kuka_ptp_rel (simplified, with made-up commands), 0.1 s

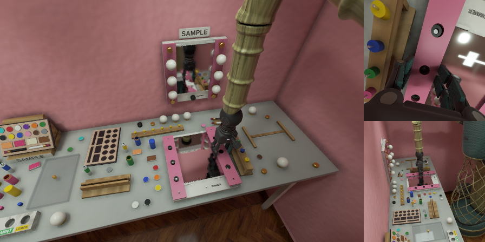R joints 114 3 -2 116 -23 1 35, 582 -256 861, 0 0 -100, 26 96 0, 58. Torso joints 846. Camera 255 126 1541, 62 -32 -72, -46 -89 0

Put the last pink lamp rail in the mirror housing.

PTP_REL {A1 -0.44, A2 -0.07, A3 -0.04, A4 -0.24, A5 0.07, A6 0.22, A7 -0.01}
GRIP(47.7)
